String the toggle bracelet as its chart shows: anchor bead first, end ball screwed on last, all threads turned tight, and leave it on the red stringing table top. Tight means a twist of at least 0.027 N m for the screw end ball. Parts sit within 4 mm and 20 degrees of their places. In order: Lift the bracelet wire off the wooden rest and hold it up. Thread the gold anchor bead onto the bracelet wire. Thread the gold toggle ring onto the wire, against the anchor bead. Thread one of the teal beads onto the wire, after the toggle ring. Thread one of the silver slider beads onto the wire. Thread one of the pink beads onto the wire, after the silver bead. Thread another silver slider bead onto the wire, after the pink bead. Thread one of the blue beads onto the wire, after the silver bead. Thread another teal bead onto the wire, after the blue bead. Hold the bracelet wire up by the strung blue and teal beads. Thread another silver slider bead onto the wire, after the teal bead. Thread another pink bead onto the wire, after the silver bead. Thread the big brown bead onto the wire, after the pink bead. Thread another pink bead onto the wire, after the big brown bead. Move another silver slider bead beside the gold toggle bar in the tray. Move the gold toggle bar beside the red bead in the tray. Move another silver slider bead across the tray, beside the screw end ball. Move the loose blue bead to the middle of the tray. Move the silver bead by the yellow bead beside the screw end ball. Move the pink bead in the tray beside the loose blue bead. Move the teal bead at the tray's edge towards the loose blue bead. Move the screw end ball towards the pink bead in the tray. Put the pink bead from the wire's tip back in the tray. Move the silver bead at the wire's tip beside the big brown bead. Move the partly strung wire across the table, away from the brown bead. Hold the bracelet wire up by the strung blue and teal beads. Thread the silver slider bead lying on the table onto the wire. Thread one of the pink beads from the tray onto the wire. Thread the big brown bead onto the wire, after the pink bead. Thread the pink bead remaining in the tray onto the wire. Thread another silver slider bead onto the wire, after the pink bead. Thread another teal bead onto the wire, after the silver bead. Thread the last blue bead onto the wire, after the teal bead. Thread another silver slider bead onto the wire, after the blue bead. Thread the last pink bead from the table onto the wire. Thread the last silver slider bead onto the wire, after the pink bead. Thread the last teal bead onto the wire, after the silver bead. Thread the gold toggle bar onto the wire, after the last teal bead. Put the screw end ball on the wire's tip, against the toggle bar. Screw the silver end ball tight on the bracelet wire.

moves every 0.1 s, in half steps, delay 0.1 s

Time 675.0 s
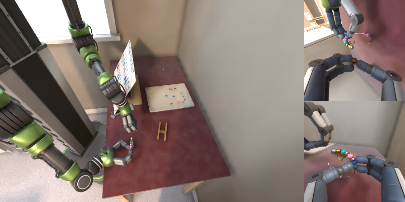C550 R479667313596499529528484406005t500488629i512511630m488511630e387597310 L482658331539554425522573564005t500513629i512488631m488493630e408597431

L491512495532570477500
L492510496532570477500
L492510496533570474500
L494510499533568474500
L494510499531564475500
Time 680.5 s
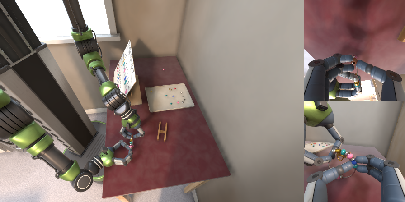C550 R479667312596499529528484405005t500489628i512511630m488511631e387597310 L478669329500597474597494478005t500513629i512487631m488493630e417598419

L497508500
L498508501
L498506501
L500504500
hold
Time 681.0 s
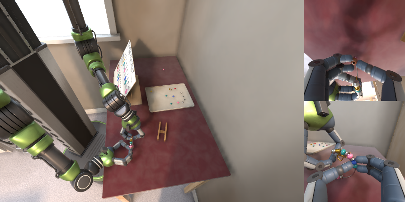C550 R479667313596499529528484406005t500489628i512511630m488511631e387597310 L478672329500597474597494478005t500513629i512487631m488493630e417598419

hold
hold
hold
hold
hold
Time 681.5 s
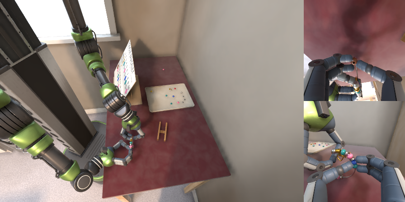C550 R479667313596499529528484406005t500489628i512511630m488511631e387597310 L478672328500597474597494478005t500513629i512487631m488493630e417598418

hold
hold
hold
hold
hold
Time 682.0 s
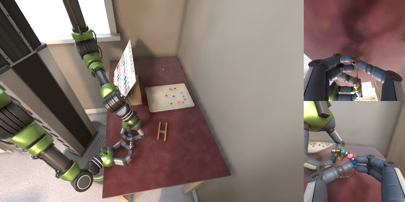C550 R479667313596499529528484406005t500489628i512511630m488511631e387597310 L478672328500597474597494478005t500513629i512487631m488493630e417598418

hold
hold
hold
hold
hold
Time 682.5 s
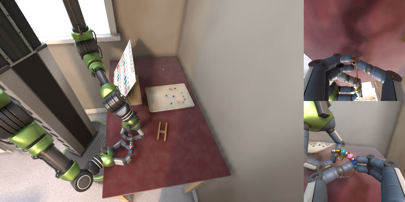C550 R479667313596499529528484406005t500489628i512511630m488511631e387597310 L478672328500597474597494478005t500513629i512487631m488493630e417598418

hold
hold
hold
hold
Lt500498499i500503499
